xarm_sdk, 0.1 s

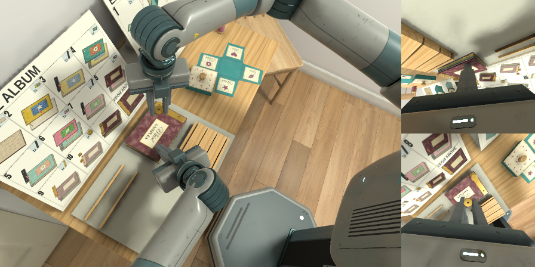R 633 1 144, 1 0 -100, -70 -71 -1, 24. L 586 63 49, 65 -30 -70, 43 90 0, 0. Base. Camera 433 277 732, 11 -42 -90, -86 -50 13
right.set_servo_cartesian([633.3, 0.8, 143.9, -179.6, -0.4, -44.4])
right.set_gripper_position(158)
left.set_servo_cartesian([586.1, 62.7, 49.1, 179.8, 45.5, 154.5])
left.set_gripper_position(0)
base.move(0.0, 0.0, 0.0)

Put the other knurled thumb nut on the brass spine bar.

right.set_servo_cartesian([618.5, -38.8, 105.1, -180.1, 0.2, -32.9])
right.set_gripper_position(2)
left.set_servo_cartesian([585.9, 63.2, 44.8, 179.9, 44.9, 154.6])
left.set_gripper_position(2)
base.move(0.0, 0.2, 0.0)
